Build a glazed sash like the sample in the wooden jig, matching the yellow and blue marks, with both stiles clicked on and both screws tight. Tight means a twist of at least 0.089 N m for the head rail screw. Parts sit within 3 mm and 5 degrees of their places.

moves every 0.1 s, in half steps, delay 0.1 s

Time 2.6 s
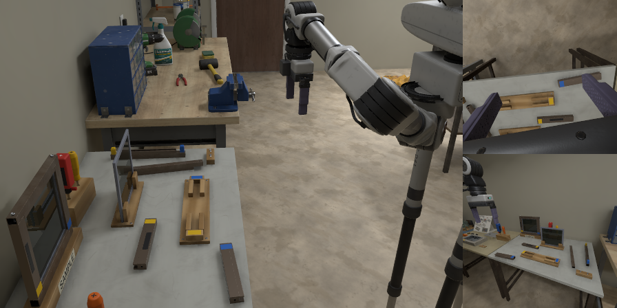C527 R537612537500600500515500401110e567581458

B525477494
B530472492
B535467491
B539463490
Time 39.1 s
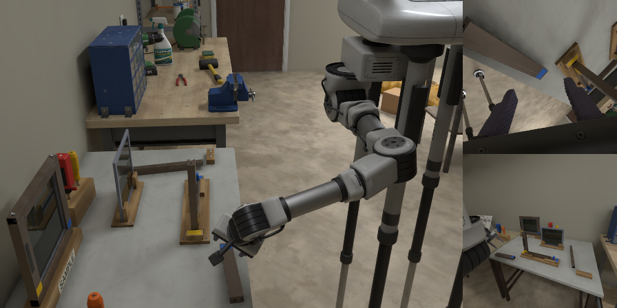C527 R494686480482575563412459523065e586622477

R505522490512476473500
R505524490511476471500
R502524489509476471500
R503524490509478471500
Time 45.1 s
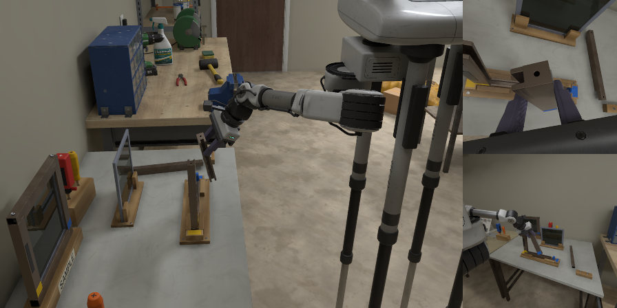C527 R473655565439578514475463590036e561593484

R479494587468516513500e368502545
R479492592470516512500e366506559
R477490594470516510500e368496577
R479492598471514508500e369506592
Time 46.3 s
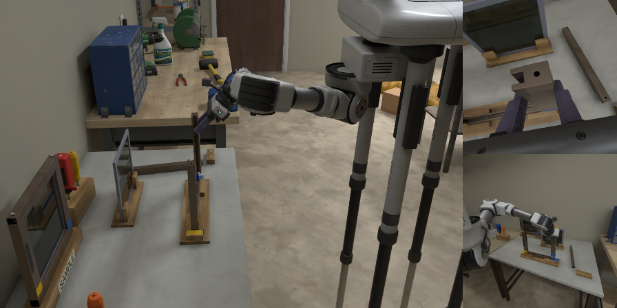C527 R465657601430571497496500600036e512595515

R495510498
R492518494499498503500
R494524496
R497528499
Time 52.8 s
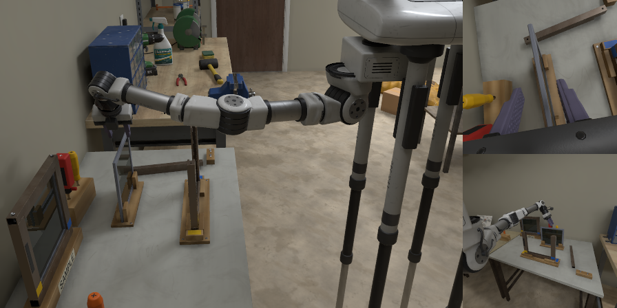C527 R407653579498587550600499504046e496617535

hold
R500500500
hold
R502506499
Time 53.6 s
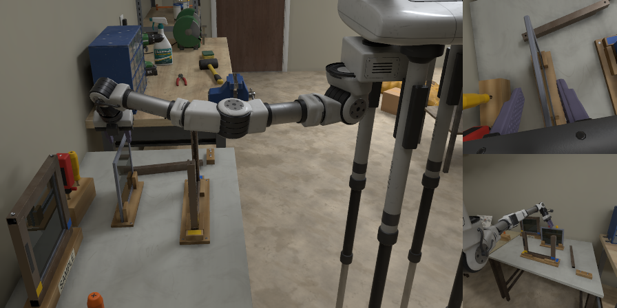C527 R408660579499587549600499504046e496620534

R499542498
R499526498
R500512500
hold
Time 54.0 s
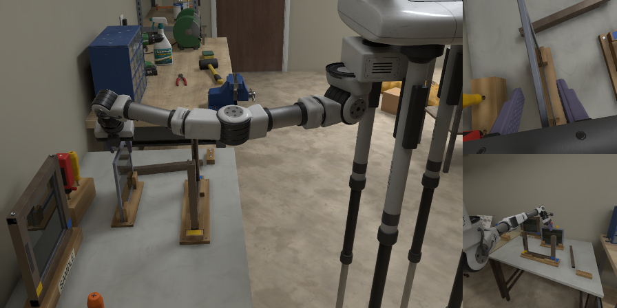C527 R408666579499587549600499504046e497623533

hold
R500500500500500500460
R500500500500500500460
R500500500500500500460
R500500500500500500460
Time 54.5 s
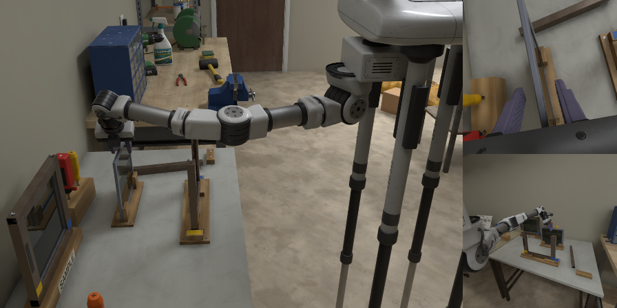C527 R408666579499587549600499504027e497623533

hold
hold
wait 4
R500478500
R500454500
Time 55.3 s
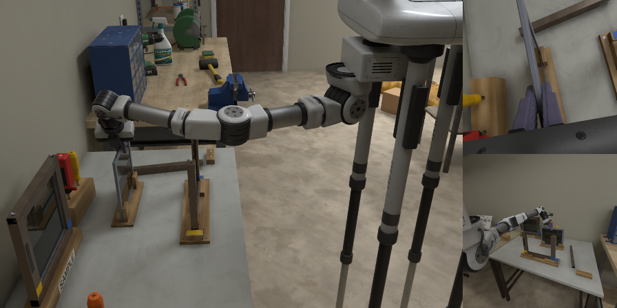C527 R408666578499587549600499504009e497623533

R501426502
R506410500
R520404497
R538406493
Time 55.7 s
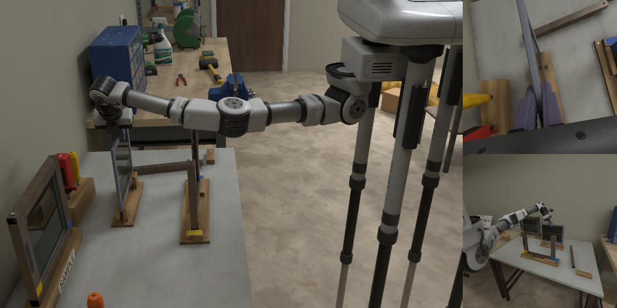C527 R408651579498587549600499504009e497614533

R550410491
R558412491
R566418488
R570422489
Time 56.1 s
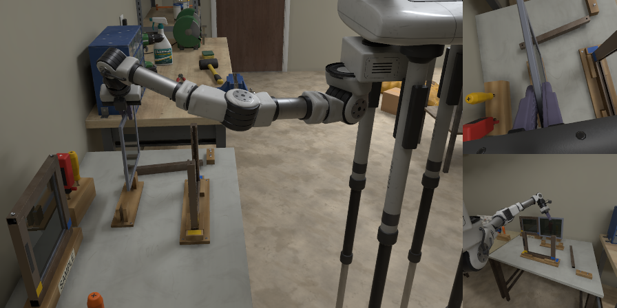C527 R419632577498587549600499504009e504607522

R576428487
R580432485
R581436485
R582440487
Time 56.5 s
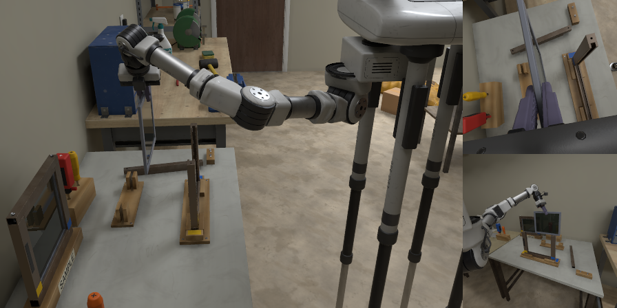C527 R435618574498587549600499505009e513602510

R584440486
R585442483
R585444483
R581452485
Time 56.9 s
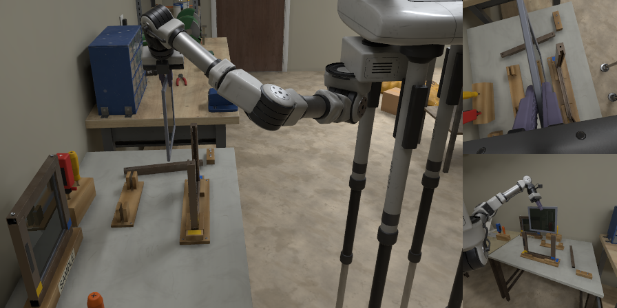C527 R456604571498587549600500505009e523598501

R564476489500502500500
R542500492
R518508496
hold
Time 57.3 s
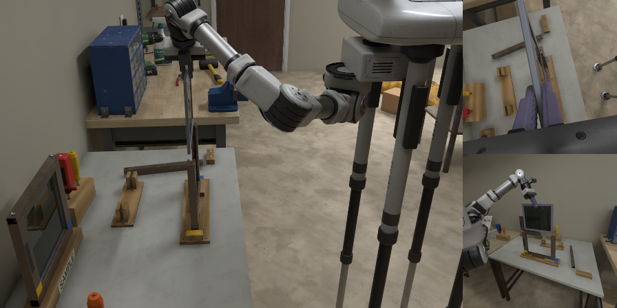C527 R465602569498587549600500504009e529599497

hold
hold
R499504498
R499510496502498499500
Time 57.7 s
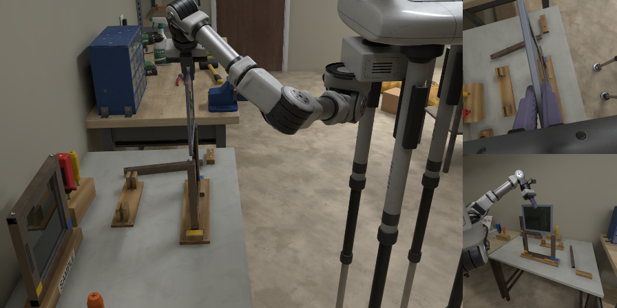C527 R465603569498587549600500504009e529599496

R499510496
R501508497
R502510499
R500512500
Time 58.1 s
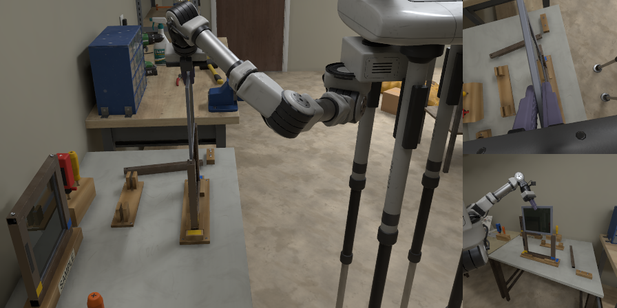C527 R465606569498587549600499505009e530601495

R499508498
hold
R502496499
hold
hold
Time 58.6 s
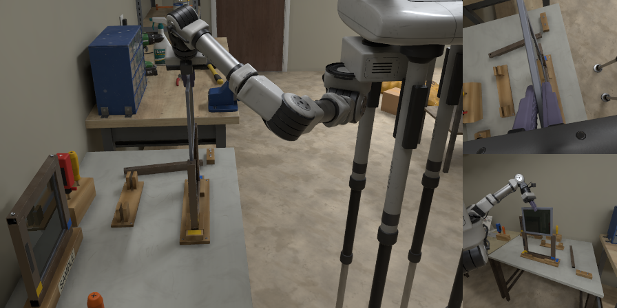C527 R465607568498587549600499505009e530602495

hold
R500520500
R502544499
R501562497
R499570498
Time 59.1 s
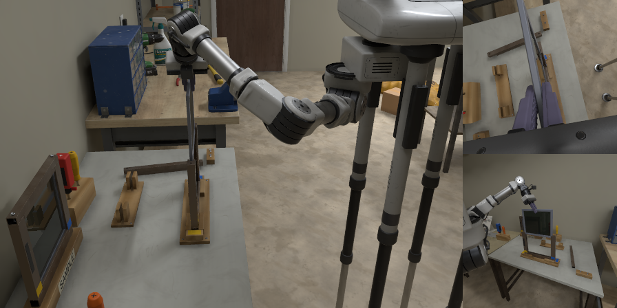C527 R465614569498587549600499505009e531608493

R501574497
R501574497
R501572497
R501572497
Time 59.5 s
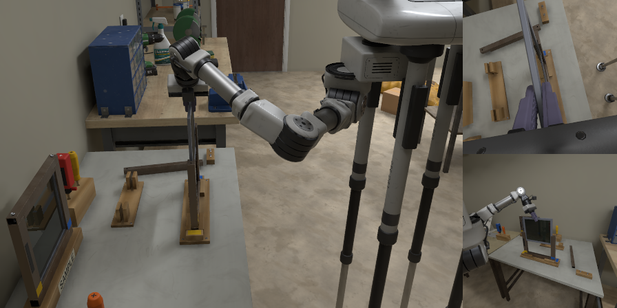C527 R465631568498587550600500505009e533618490

R501572497
R501574497
R501574497
R501570497
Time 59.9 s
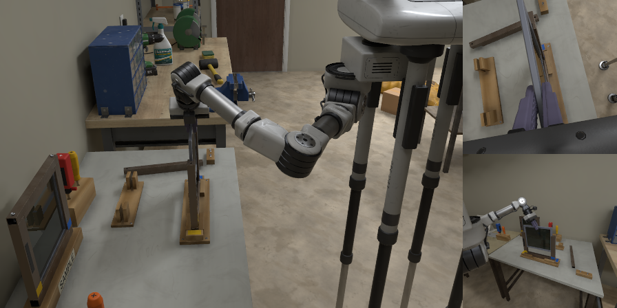C527 R465650568498587550600500504009e536628489

R501560497
R501546497
R501524497
hold
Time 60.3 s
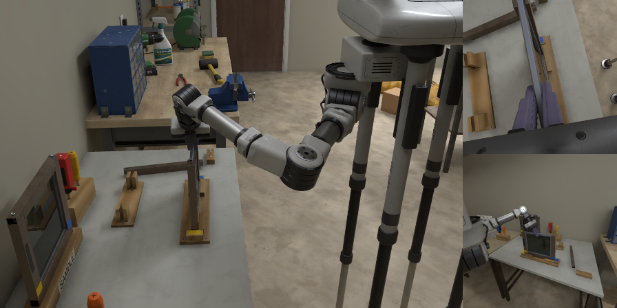C527 R466660568498587550600499504009e537633489

hold
hold
R499504498500498500537
R499500498
R499480498499500498500
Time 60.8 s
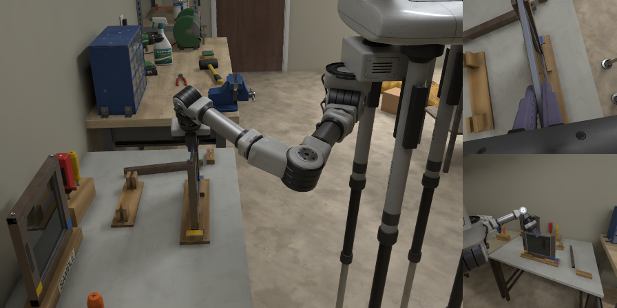C527 R466660568498587550600500505014e538633489

R499454503500502500538
R490434520497508503500
R479430543492516507500
R466446567489524512500
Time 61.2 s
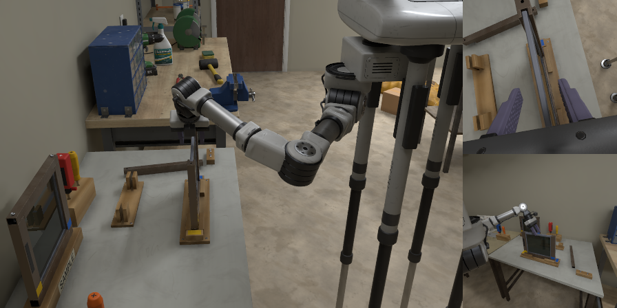C527 R464649571499588548600501501052e531625492

R459466577488528515500
R458486580488530515500
R460500579488532515500
R460512575486532513500
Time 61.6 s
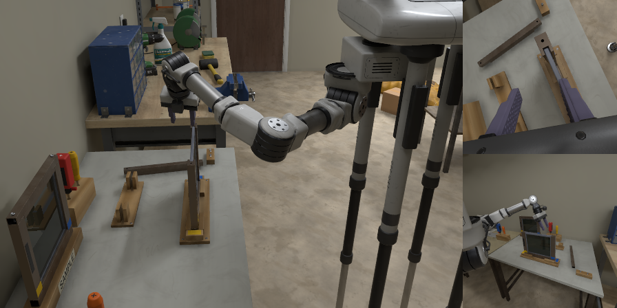C527 R455643587499592540597510479052e515617505

R461518571486532513500
R463522565487532513500
R466524562487532513500
R468530560487532511500
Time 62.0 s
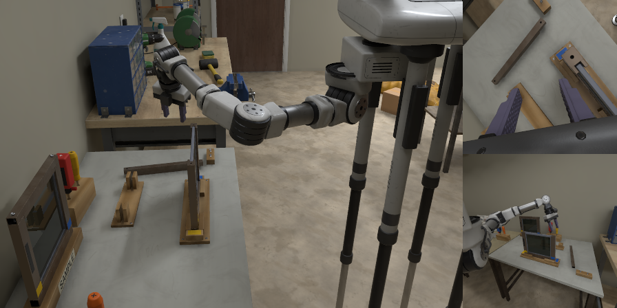C527 R446648604500596529586515451052e504614520

R469536557488532508500
R470544555488534508500
R473548551488534508500
R474554547488534508500
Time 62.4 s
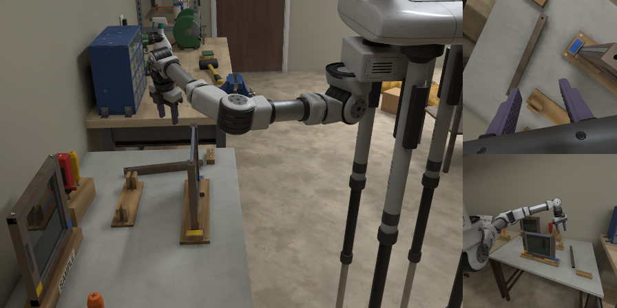C527 R440656614500598521572514432052e496615535

R476560542487534506500
R478568539487534506500
R479574537487534506500
R480580534487534505500
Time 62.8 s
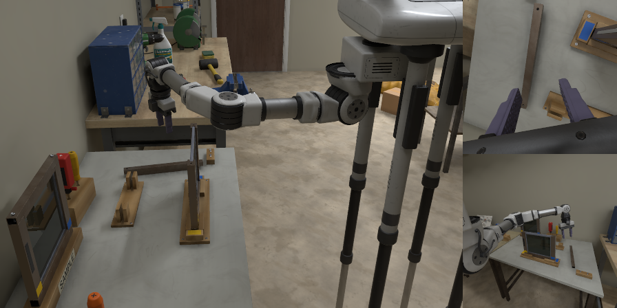C527 R435671624501599511549509413052e492619548

R481584532486534503500
R481590532488532502500
R483592531490530501500
R488582521492522503500
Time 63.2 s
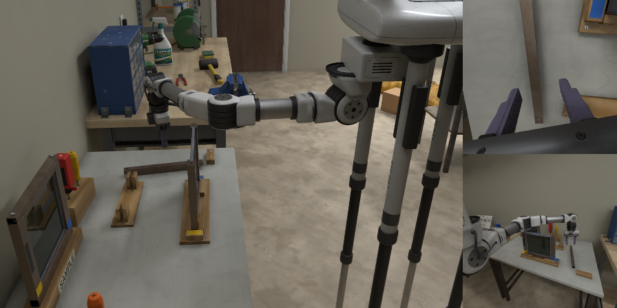C527 R432688630501600502529502404052e490626563

R493564511496512501500
R497534503498504501500
hold
hold
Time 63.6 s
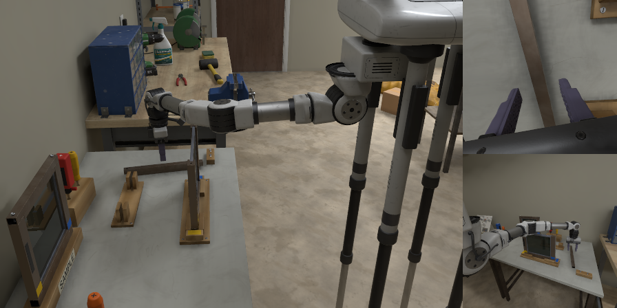C527 R430699633501600499520499402052e490630567

hold
R500500500
Re500478500
R503500501e499454503
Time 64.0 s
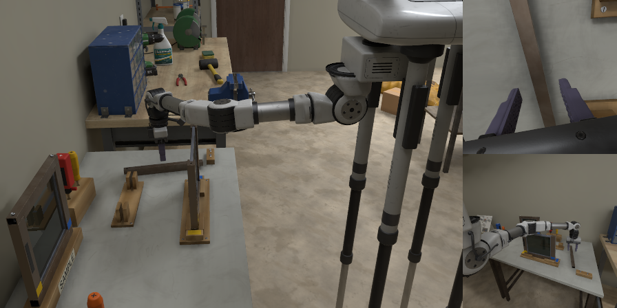C527 R430700633501600499521499402052e490629567

Re496444508
hold
R500500500e500450519
Re504436524
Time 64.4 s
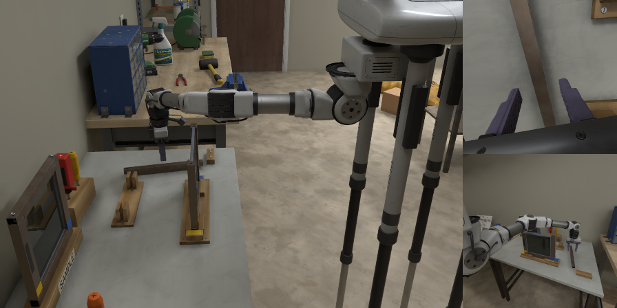C527 R431700633501600499521499402052e490618569

Re505442528
Re507454527
Re508458529
R500500500e508464531
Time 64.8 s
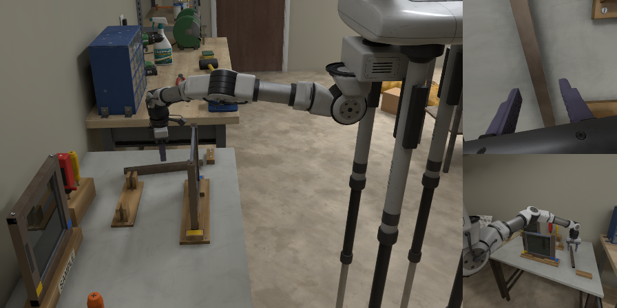C527 R430699633501600499521499402052e491607575

Re507476521
hold
hold
hold
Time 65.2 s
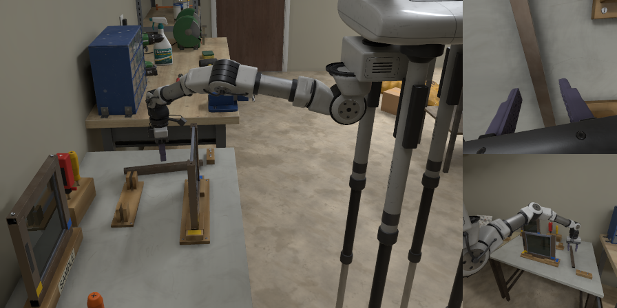C527 R430699632501600499521499402052e492604578

R501516502
R499532504e495532498
R499546504500502500500e492548494
R498548501e495546491
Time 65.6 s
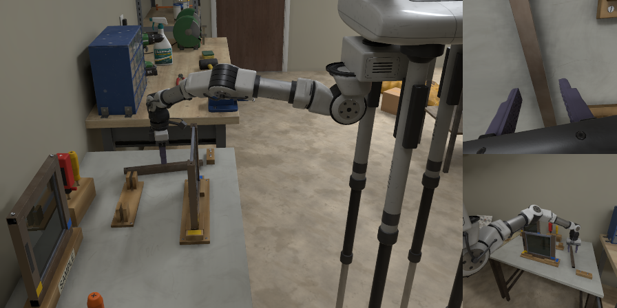C527 R430705633501600499520499402052e491610578

R500542500e496542493
R500532500e497538491
R499518498
hold
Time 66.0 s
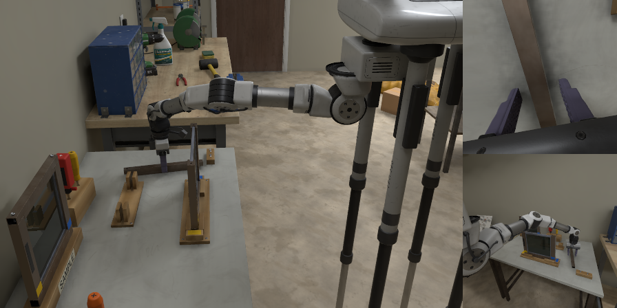C527 R430712633501600499520499402052e490618576

R500500500
R501500502498500501460
R501500502500500500460
R500500500500500500460
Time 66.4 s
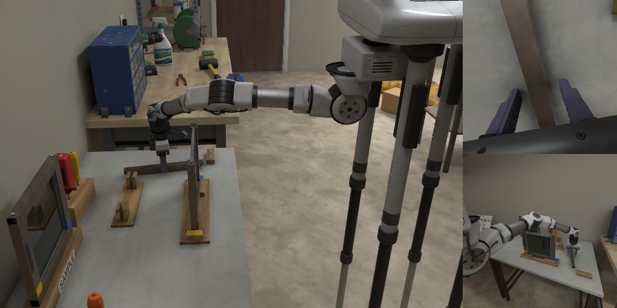C527 R430712633500600499520499402052e490618577

hold
hold
hold
R500500500500500500460
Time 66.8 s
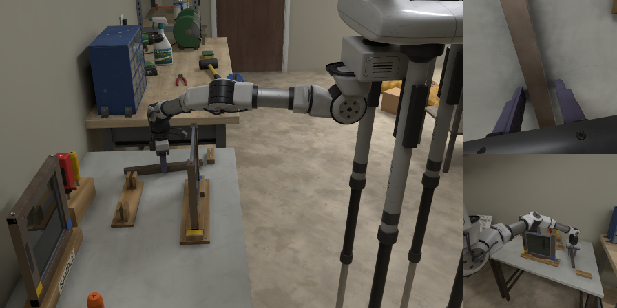C527 R430712633500600499520498402026e490618577

hold
hold
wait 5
R501476497500498500500
R499450492500494500500
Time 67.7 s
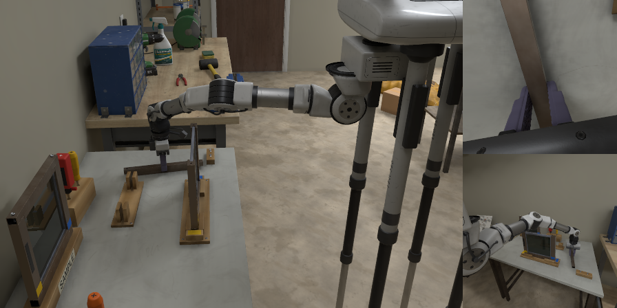C527 R430709633500600498521498402022e490616576

R493426473500484500500
R490416453500476500500
R487412439500468500500
R490416434500464500500
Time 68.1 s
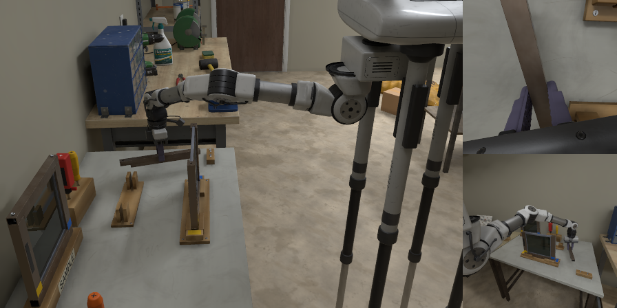C527 R428694624500600499537499407022e491605567

R494420434500464500500e513458439
R499424437500464500500e515462440
R506430437499462498500e517468439
R511434439499462498500e520468440
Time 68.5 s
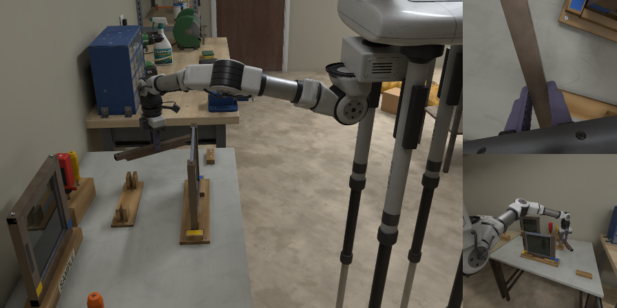C527 R428678610500600499561499421022e495596554

R516438442500464500500e523472437
R520440442500464500500e524478435
R524440441500464500500e525486432
R529442442500462500500e525494432
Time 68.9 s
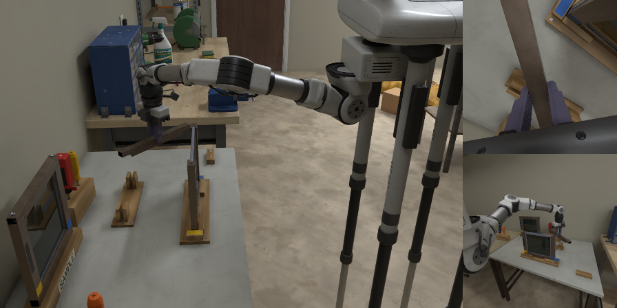C527 R433663596500600499583499444022e500591540

R531444443500462500500e527506430
R533442442499464498500e529510431
R541444440499464498500e532508434
R547446440500462500500e541498433
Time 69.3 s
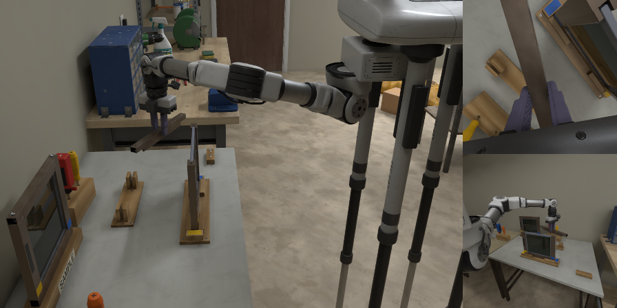C527 R440652585500600499594499466022e507592524

R558450440500462500500e551486434
R569456443499464498500e555492433
R583470446499466498500e561496431
R588486455500470500500
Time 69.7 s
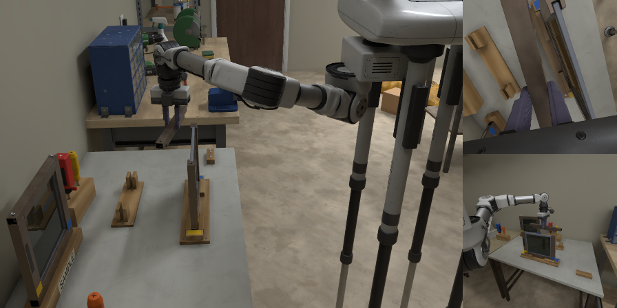C527 R455643572500600499600500493022e519590509

R570510470499478498500
R543526483501488497500
R519524494501494497500
hold
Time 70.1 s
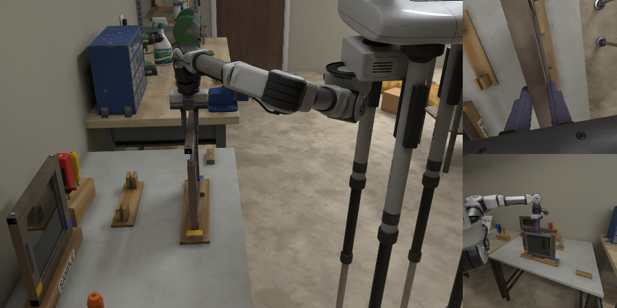C527 R465646568500600499600500504022e526590502

hold
hold
R501508497
R502516495501500502500
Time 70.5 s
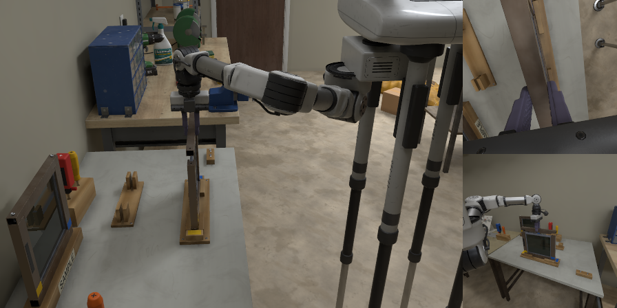C527 R465647567501600499600499504022e526590502

R502514495
R501508497
R500508500
R498512501
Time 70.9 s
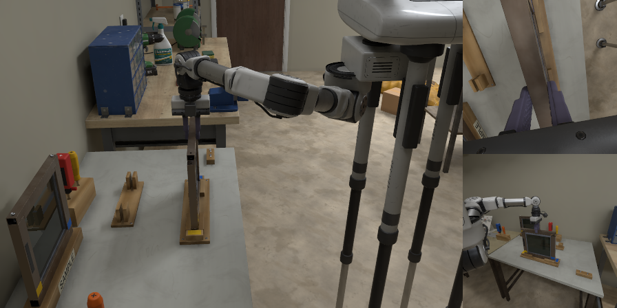C527 R466650567500600499600500505022e527591501

R498516501
R500518500
R502512499
hold
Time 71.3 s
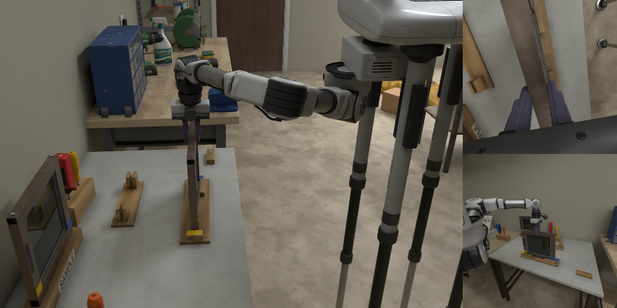C527 R465653567500600499600500505022e527593501

hold
R500504500500500500530
hold
hold
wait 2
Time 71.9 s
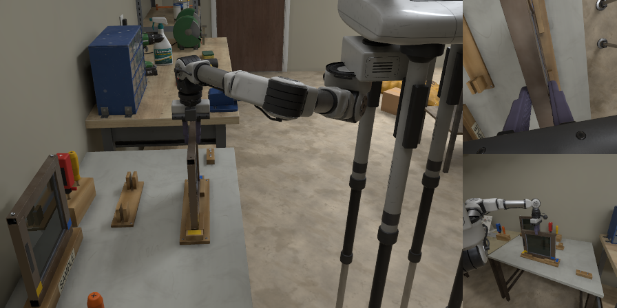C527 R466653567500600499600500505039e527593501

hold
hold
hold
R500486500500500500478
R500464500
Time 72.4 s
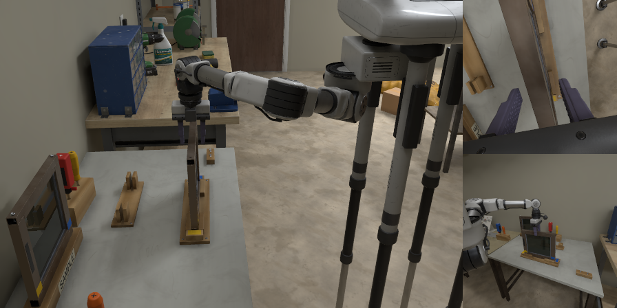C527 R466652567500600499600500504052e527592501

R503448520
R506444555e469498527
R508452584e453502541
R510470598
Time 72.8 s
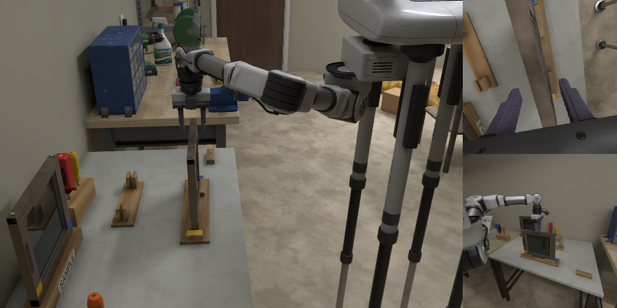C527 R466642574500600499600500505052e522591506

R512484604
R511500606
R511512606
R511520606502502499500
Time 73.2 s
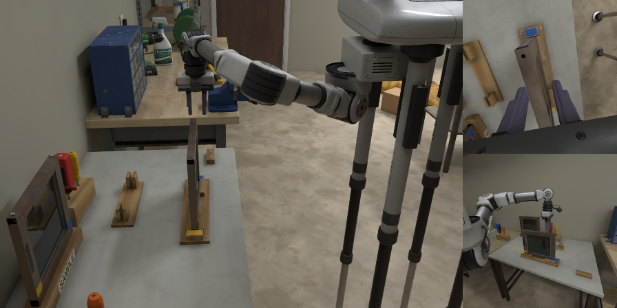C527 R469640597500600499600500505030e511587521

R512526602e442534573
R511534600e445542574
R510544596500500500500e454532577
R508554592
